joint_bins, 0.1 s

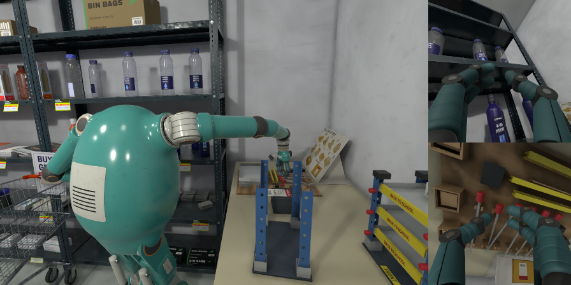R joints 83 53 -93 35 109 -66 -45, 619 -462 76, 13 -2 -99, 75 66 8, 23, tips 0 -20 146, 12 19 147, -12 20 147. L joints -14 47 -22 128 36 63 51, 287 250 322, 50 -26 83, -5 -96 -27, 15, tips 0 17 145, 12 -15 146, -12 -15 146. Torso joints 480. Base. Camera -653 -727 539, 86 47 -21, 47 -88 -3

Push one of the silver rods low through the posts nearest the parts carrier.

127 126 129 125 128 129 127 45 128 128 128 128 128 128 128 128 128 128 128 128 128 128 128 128 31 128 128 128 128 128 128 128 128 128 128 128 128 128
